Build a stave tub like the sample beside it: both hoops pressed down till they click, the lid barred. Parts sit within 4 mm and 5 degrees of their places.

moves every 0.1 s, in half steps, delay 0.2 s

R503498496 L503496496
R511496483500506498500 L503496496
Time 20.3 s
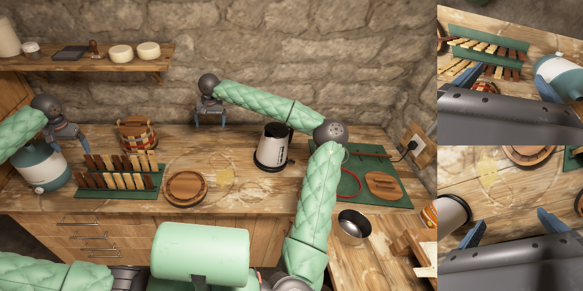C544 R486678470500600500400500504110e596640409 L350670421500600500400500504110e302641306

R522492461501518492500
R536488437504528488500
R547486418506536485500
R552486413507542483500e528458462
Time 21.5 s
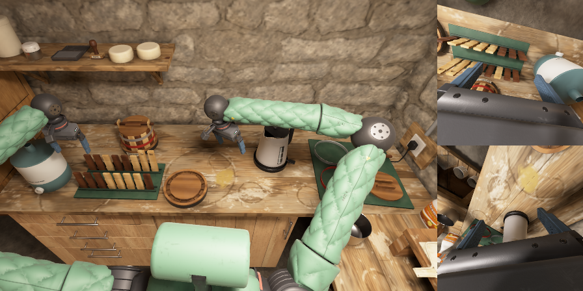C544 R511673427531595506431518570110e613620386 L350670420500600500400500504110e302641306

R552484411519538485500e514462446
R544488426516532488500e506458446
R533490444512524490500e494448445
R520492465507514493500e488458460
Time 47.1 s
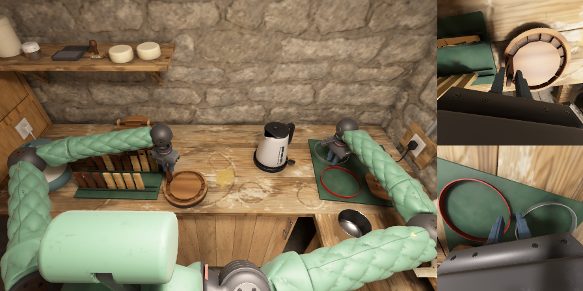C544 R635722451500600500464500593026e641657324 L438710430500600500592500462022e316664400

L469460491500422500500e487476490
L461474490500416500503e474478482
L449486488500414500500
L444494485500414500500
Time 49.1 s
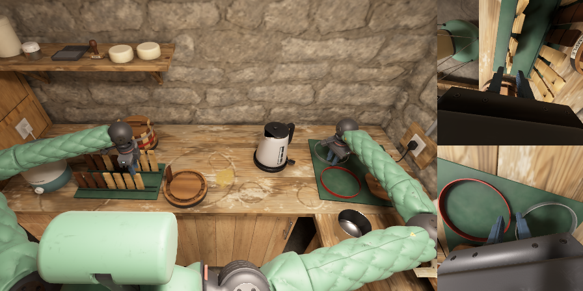C544 R635722451500600500464500593026e641657324 L403701422500600500503500600028e286657374

L499548496
L498544498500500500495
L498534498
L499520496
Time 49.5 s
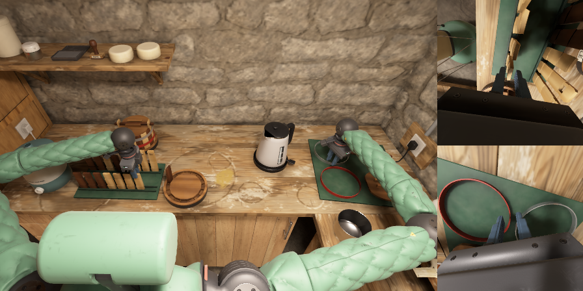C544 R635721451500600500464500593026e641657324 L403710422499600500503500600019e286660375

L499510496e507500507
Le507496507
hold
L498496500500500500481
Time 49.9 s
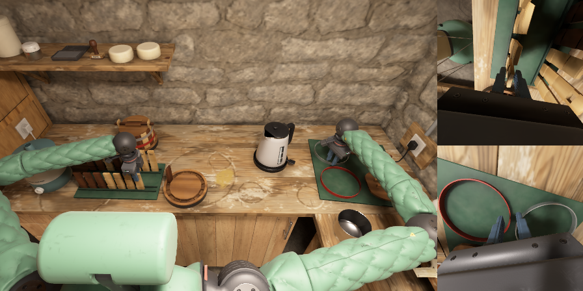C544 R635721451500600500464500593026e641657324 L403714421499600500503500600019e286662375

hold
L498498498
hold
hold
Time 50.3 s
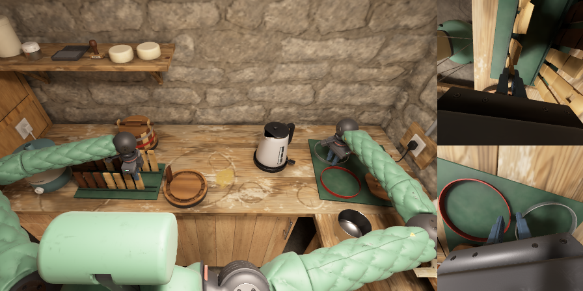C544 R635721451500600500464500593026e641657324 L403714422499600500503500600009e286662375

hold
L498470498
L498440498500506498500
L498416498500536498500
L498406498500568500500
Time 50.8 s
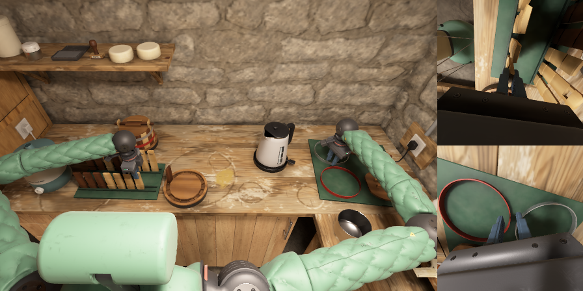C544 R635721451500600500464500593026e641657324 L404710422500600500504500600008e286661375

L502404500500584500500e518462515
L509410505500588500500
L524428512500590500500
L539450520500588500500
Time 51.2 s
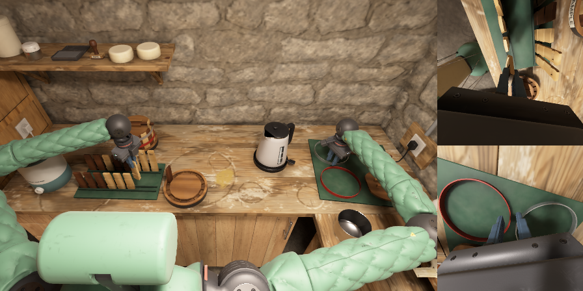C544 R635721451500600500464500593026e641657324 L404690422500600500552500585008e287653375

L558466531500588500500e564494560
L571482539500588500500e573496566
L578492542500590500500
L580498543502588498500
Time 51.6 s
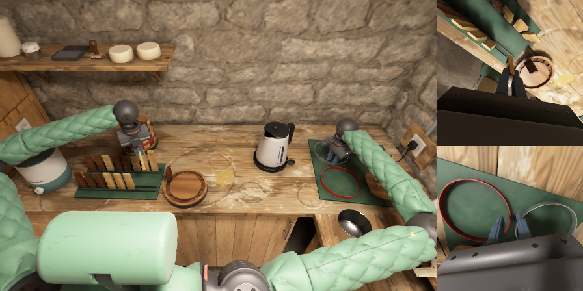C544 R635722451500600500464500593026e641656324 L415681428500600499594500534008e296650384

L575510538502588498500e578520559
L564522528500590498500e569524549
L552542516500588498500e557536539
L538560506502578498500e542548529
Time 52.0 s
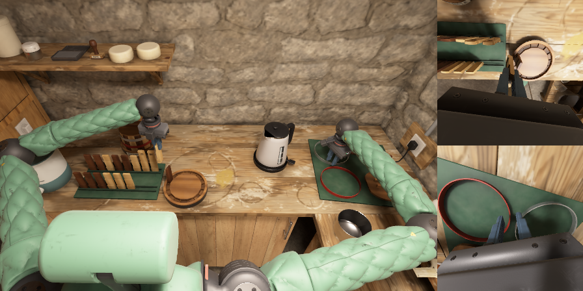C544 R635722452500600500464500593026e641657324 L430681436500600500597500477008e312651397

L525576498502550500500e526548518
Re495496517 L516578490
L510568487
L506546489
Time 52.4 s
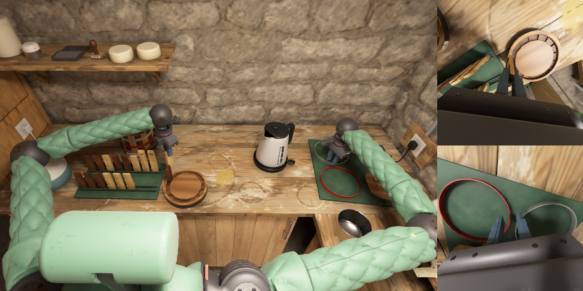C544 R635722451500600500464500593026e641657324 L440697439499600500571500429008e320659402

L501532492
L501514496500500498500
hold
hold
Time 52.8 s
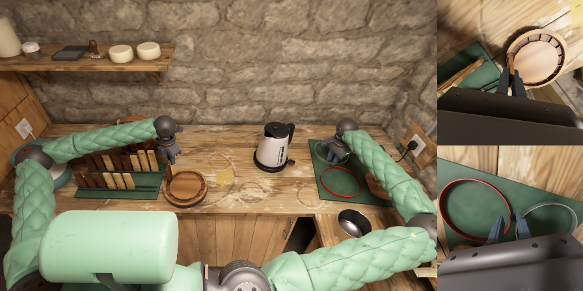C544 R635721451500600500464500593026e641657324 L441707437500600500571500430008e320665403

hold
L499498496
L501502494
L501504492
L503504490
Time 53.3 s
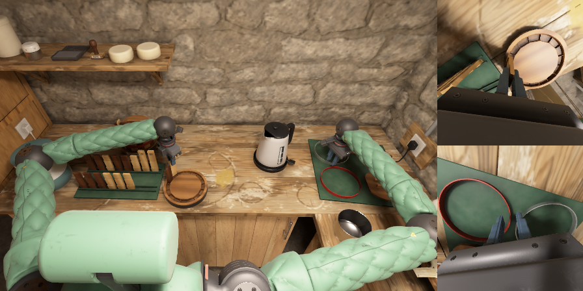C544 R635721451500600500464500593026e641657324 L442707437500600500571500430008e320666403

L501504492
L501506496
L498508498
L498508498
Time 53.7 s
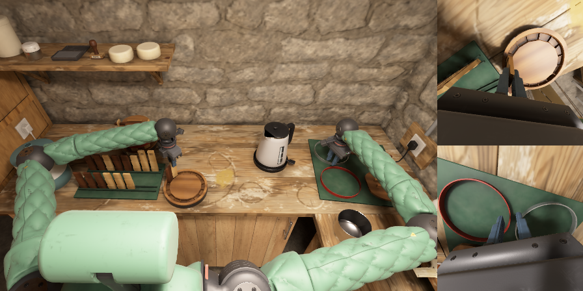C544 R635721451500600500464500593026e641657324 L442709436500600500571500430008e321666403

L498506498
L498506498
L498506498
L498506498
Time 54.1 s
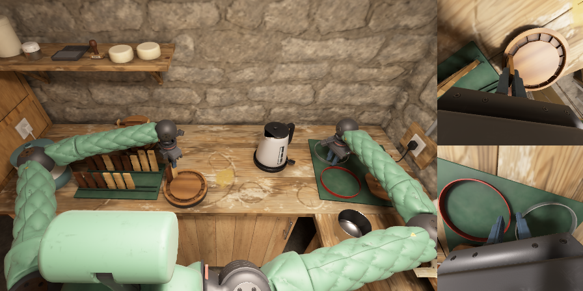C544 R635721451500600500464500593026e641657324 L442711436500600500571500430008e321668403

L498504498
hold
hold
L498498498
hold
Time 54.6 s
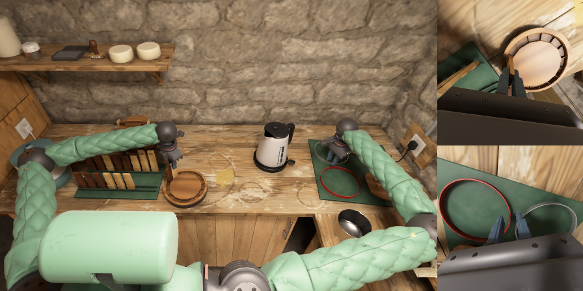C544 R635721451500600500464500593026e641657324 L442712436500600500571500430008e321669403

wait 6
L498498498500500500514
hold
hold
hold
hold
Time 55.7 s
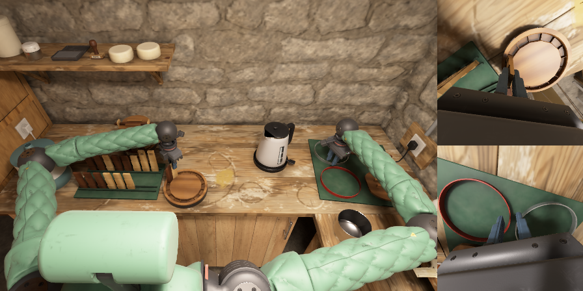C544 R635721451500600500464500593026e641657324 L442712436500600500571500430021e321668403

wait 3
L498496498
hold
hold
L498494498
L498472498
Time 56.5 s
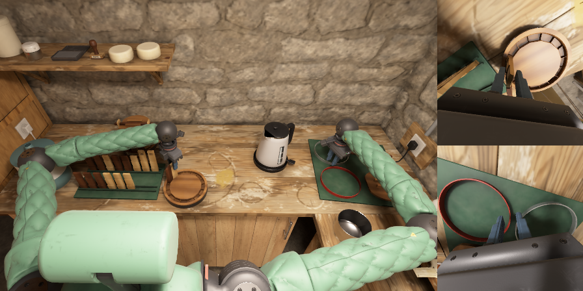C544 R635721451500600500464500593026e641657324 L442712436500600500571500430022e321668403

L496448497500494500500
L494442499500466500500
L490450498500436498500
L486458500500420498500e498476498
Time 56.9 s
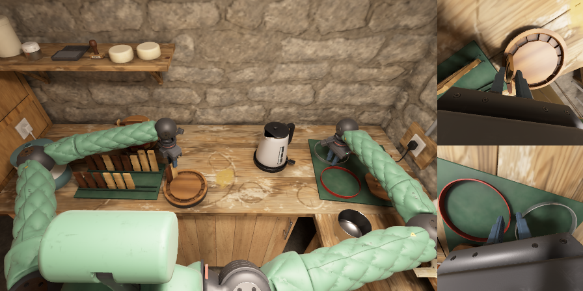C544 R635721451500600500464500593026e641657324 L442707436500600500572500431022e321666403

Re495494519 L484468502500414500500
L481472503500410502500
L477472503500408500500
L471484502500408500500
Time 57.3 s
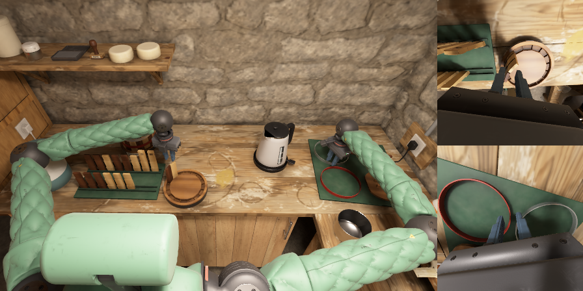C544 R635722451500600500464500593026e641658324 L440698436500600500598500479022e319660402

L469482505500408500500
L467486507500408500500
L463490506500408500503
L461494506500410500500e482492487
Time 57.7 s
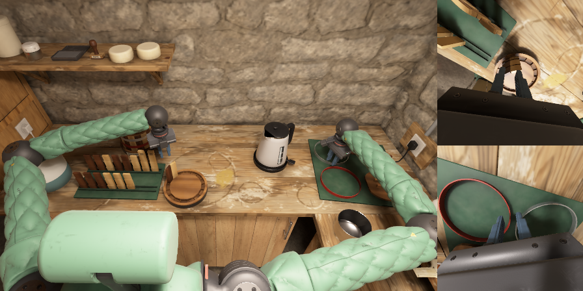C544 R635721451500600500464500593026e641657324 L435694438500600500589500546022e315656399

L456496507500408500500e480488485
L456496507500410500500
L456498507500410500500
L456498507500410500500
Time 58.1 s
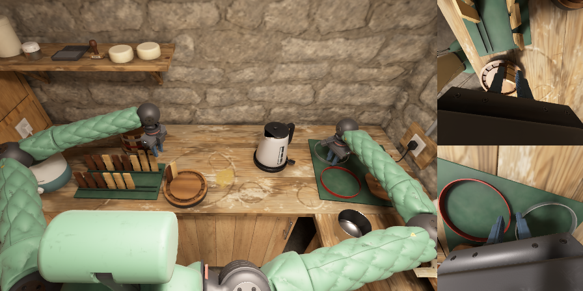C544 R635721451500600500464500593026e641657324 L427693440500600500539500592025e309654395

L456498507500410500500e482496485
L456498507500410500500e478492483
L456496507500408500500e478494483
L456496507500410500500e482500485
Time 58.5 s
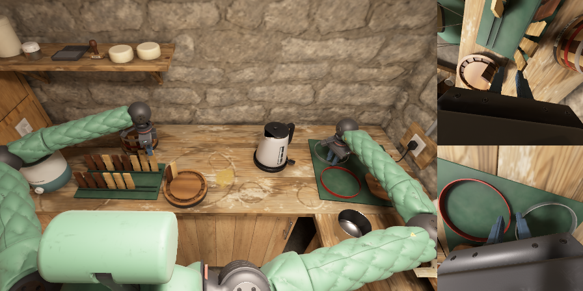C544 R635721451500600500464500593026e641657324 L418693442500600500481500598025e303653390

L456498507500408500500e484498485
L456498507500410500500e484498485
L456496507500410500500e484500485
L454498507500408500500e486498486
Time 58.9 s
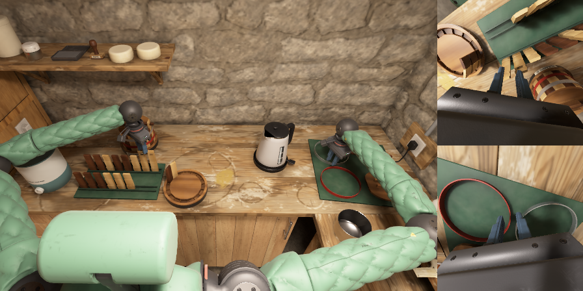C544 R635721451500600500464500593026e641657324 L408693444500600500418500557025e297652385

L456498507500410500500e486498486
L456496509500408500500e486496486
L456496507500410500503e486498486
L456498507500410500500e490498488
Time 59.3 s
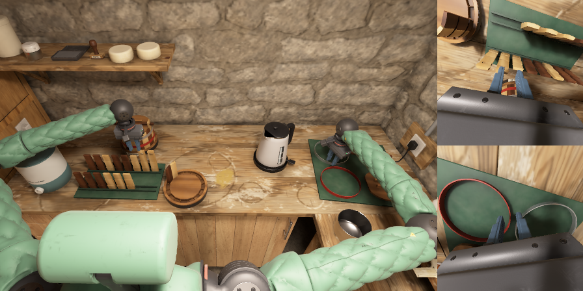C544 R635721451500600500464500593026e641657324 L399693446500600500400500492025e292651379

L456500507500408500500e490500488
L459500506502410500500e490500488
L463504506502410500500e491502491
L469510505500410500500e495504495
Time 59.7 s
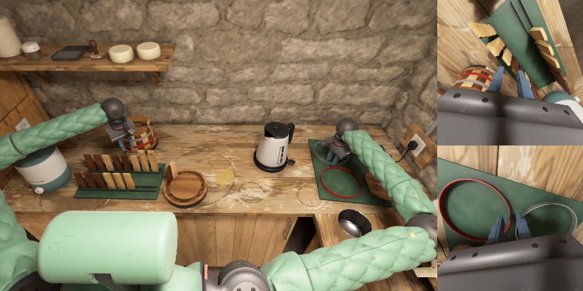C544 R635721451500600500464500593026e641657324 L390693448500600500428500431028e287649374

L475516502500416500500e500504500
L482526501500446500500
L488532500500474500500
L492526499
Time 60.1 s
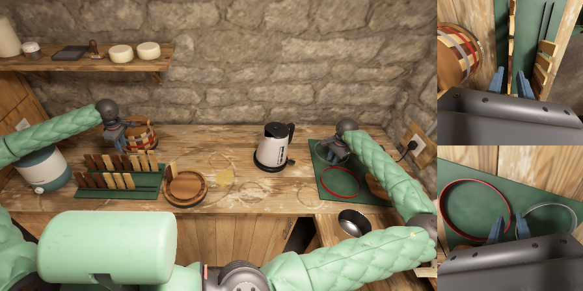C544 R635721451500600500464500593026e641657324 L383695450500600500485500401028e284649371

L496516497500498500500
hold
L498500498
hold
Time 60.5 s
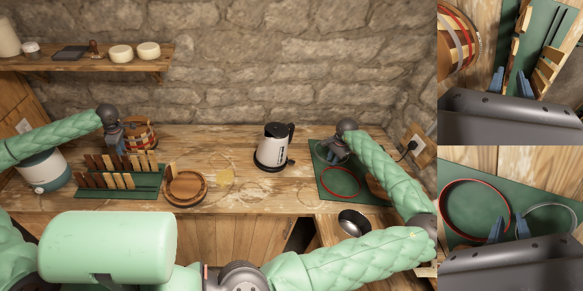C544 R635721451500600500464500593026e641657324 L382701450500600500497500400028e283652370

hold
L496518497500500500496
L497538495502500500492
L496546497
L498544498500500498495
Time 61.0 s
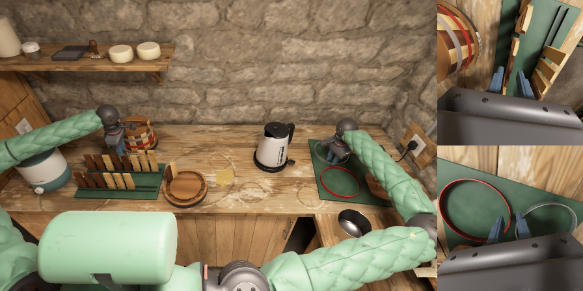C544 R635721451500600500464500593026e641657324 L382702450500600500497500400028e283653370

L498534498
L498520498
L498508498
Le510498512
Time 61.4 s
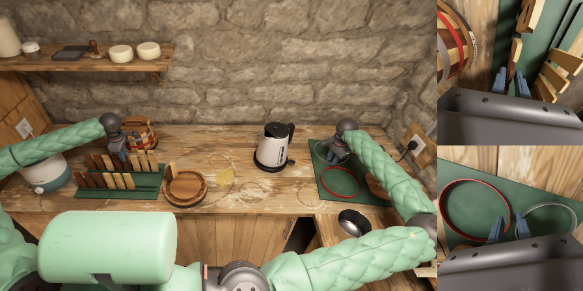C544 R635721451500600500464500593026e641657324 L381712450500600500497500400019e283657370

hold
L498498498500500500481
hold
hold
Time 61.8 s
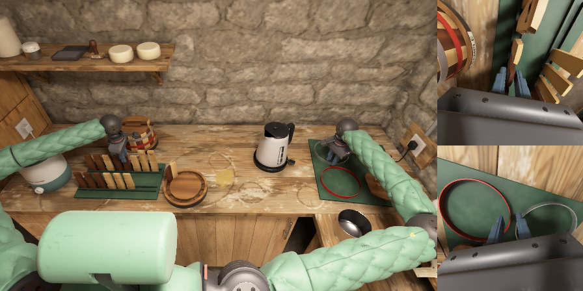C544 R635721451500600500464500593026e641657324 L382714450500600500497500400019e283657370

hold
hold
hold
L498470498
L498436498500506500500
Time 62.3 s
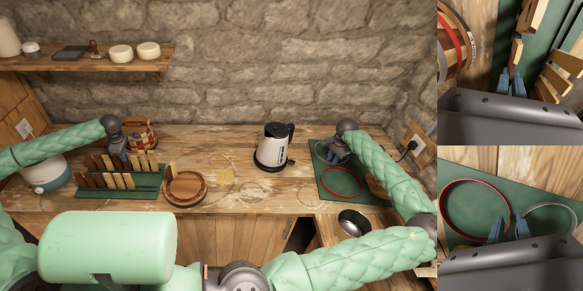C544 R635721451500600500464500593026e641657324 L382714450500600500497500400008e283657370

L498402498500536500500e513462510
L498378498502570500500
L505370497500588500500
L513378496500590500500
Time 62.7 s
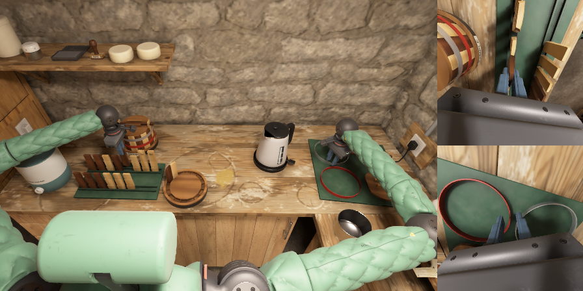C544 R635721451500600500464500593026e641657324 L382699450500600500479500402008e283653370

L537404498500590500500e537468536
L563432496500590500500e551472550
L596464494500590500500e567486567
L620486494500592500500e583494580
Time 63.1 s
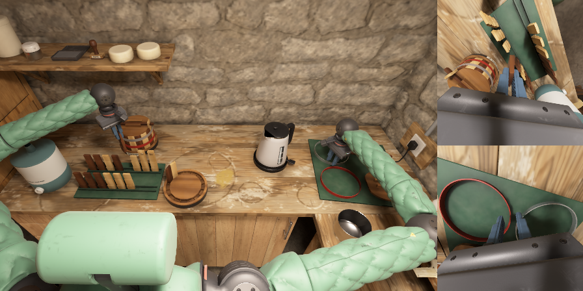C544 R635721451500600500464500593026e641657324 L388676450500600500422500437008e287644373

L628496493500590500500e591498581
L633496490500592500500e599504582
L631498490500592500500e603506579
L625500491500590498500e603508570
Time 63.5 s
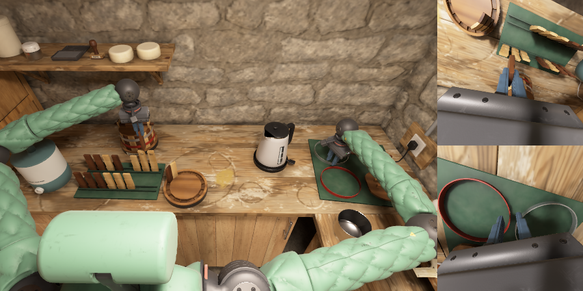C544 R635722452500600500464500593026e641657324 L414673449500600500400500501008e302641387

L611518489500590498500e594518561
L591540486502590500500
L559570483502588500500
L532594479500580498500
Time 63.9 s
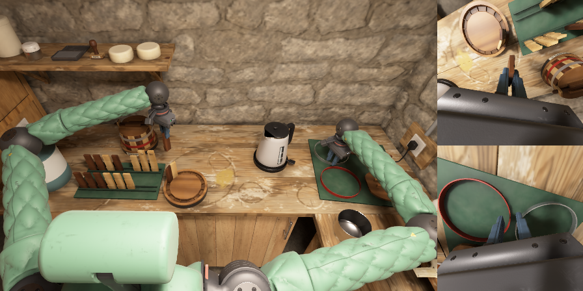C544 R635722451500600500464500593026e641657324 L440676447500600500423500564008e322642401

L513600480498552498500e512566514
L507590481e509552509
L504570484e509540507
L502552486
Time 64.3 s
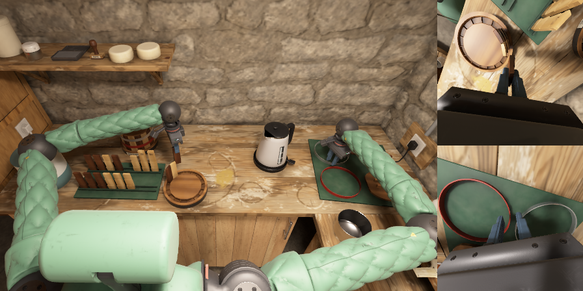C544 R634721451500600500464500593026e641657324 L447694444500600500461500592008e327654406

L501530492
L499514496
hold
hold
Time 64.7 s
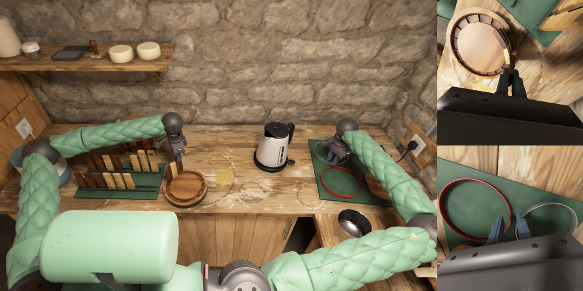C544 R635721451500600500464500593026e641657324 L448706442500600500461500592008e327660406

hold
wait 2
L501500494
L502502490
L502504490502500500500
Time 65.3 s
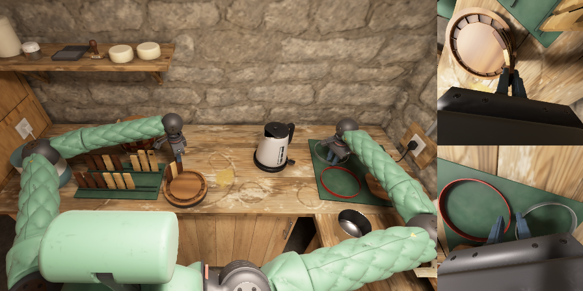C544 R635721451500600500464500593026e641657324 L448707442500600500461500592008e327661406

L502504490
L501506492
L499506496
L498506498
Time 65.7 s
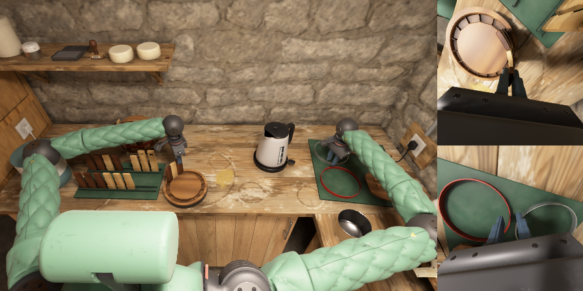C544 R635721451500600500464500593026e641657324 L449708440500600500461500592008e327661406

L498506498
L498506498
L498506498
L498508498
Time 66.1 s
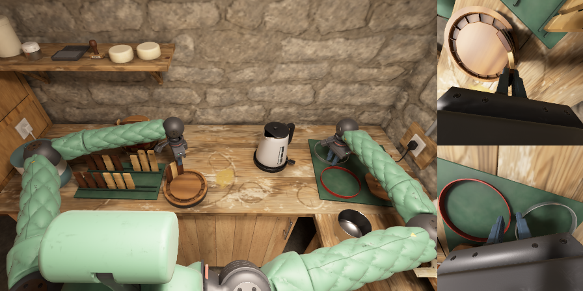C544 R635721451500600500464500593026e641657324 L449710440500600500461500592008e327662406

L498506498
L498502498
hold
hold
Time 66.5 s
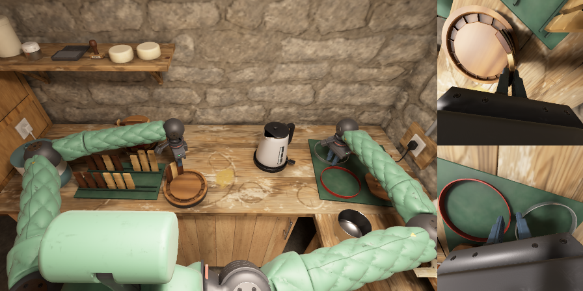C544 R635721451500600500464500593026e641657324 L449712440499600500461500592008e327663406

L500500498500502498514
hold
hold
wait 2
L496496497
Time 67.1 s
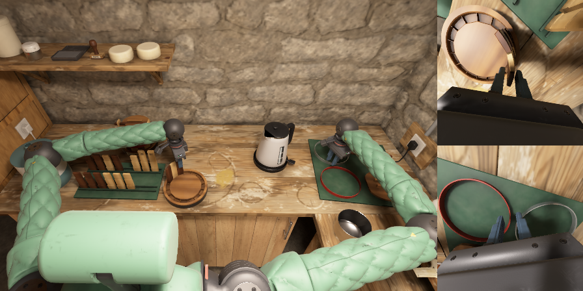C544 R635721451500600500464500593026e641657324 L449712440500600500462500593022e327664407

hold
hold
hold
L498470498
L496442497500494500500
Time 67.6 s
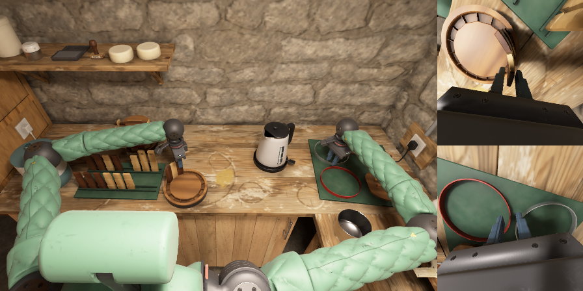C544 R635721451500600500464500593026e641657324 L449712440500600500462500593022e327664406

L487434494500466500500e504466501
L475442490500436500500e489464492
Re495496519 L460460486500418500500
L448476482500412500503
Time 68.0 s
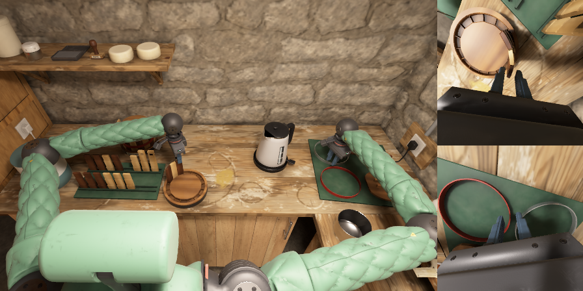C544 R635722451500600500464500593026e641657324 L448703440500600500452500588022e326659406

L438484480500410500500
L431496477500408500500
L431498477500410500500
L431498475500410500500
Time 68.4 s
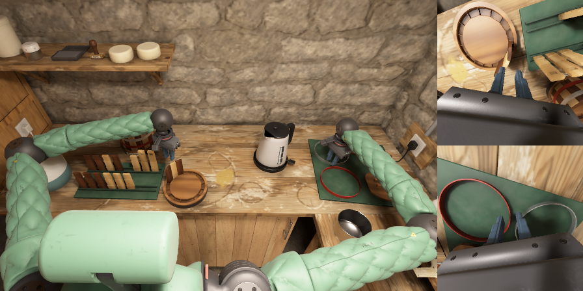C544 R635721451500600500464500593026e641657324 L438698437500600500409500542024e317654400

L429498475500410500500e446494459
L431496477500412500500e450494460
L431496477500410500500e448500458
L431498475500410498503e452502456
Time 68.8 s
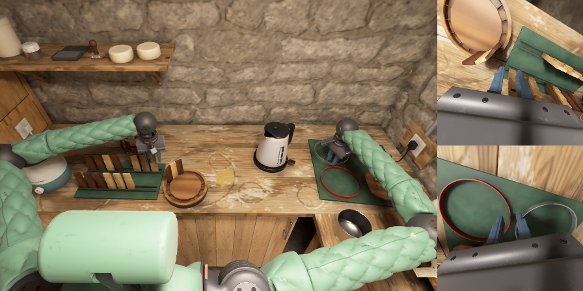C544 R635721451500600500464500593026e641657324 L423698432500600501403500475025e304653391

L427498477498408500500e449498452
L429498477498412500500e453498452
L431498477500410500500e453500450
L437500476500418500500e459502453
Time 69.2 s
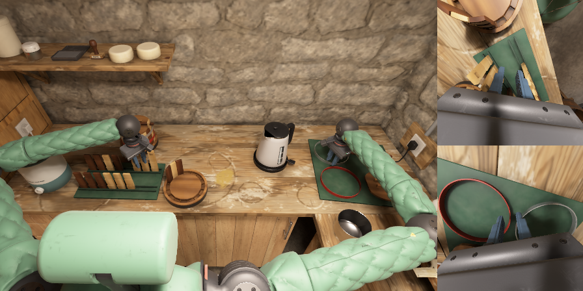C544 R635721451500600500464500593026e641657324 L408698427500600500440500420025e291652379

L448506482500444500500
L464514486500474500500
L481516493500490500500
L490512497
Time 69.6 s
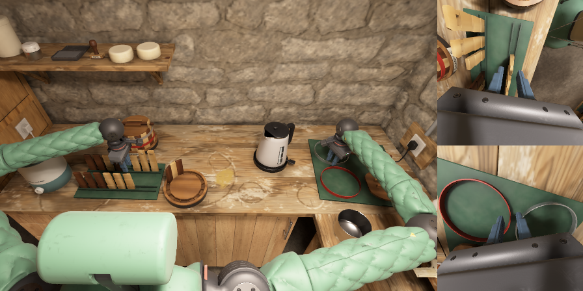C544 R635721451500600500464500593026e641657324 L395699423500600500493500400028e281652367

hold
L498500498
hold
hold
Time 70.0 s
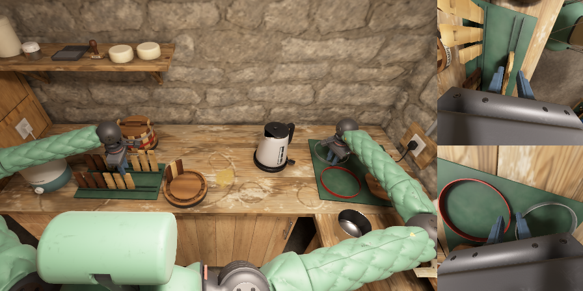C544 R635722451500600500464500593026e641657324 L392701422500600500498500400028e279654365

L496518497500500500496
L496538497500502500492
L498548498
L498544498
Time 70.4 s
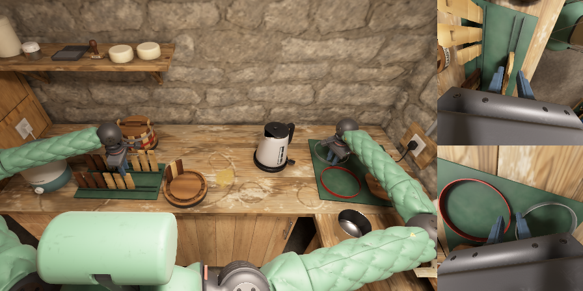C544 R635721451500600500464500593026e641657324 L392703422500600500497500400028e279654365

L498532498
L498520498
L499508496
hold
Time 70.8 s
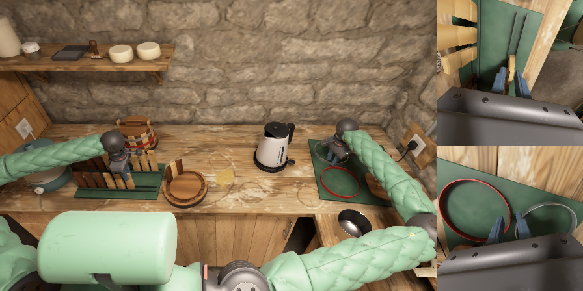C544 R635721451500600500464500593026e641657324 L392713422500600500496500400020e279659365

hold
L498498500500500500480
hold
hold
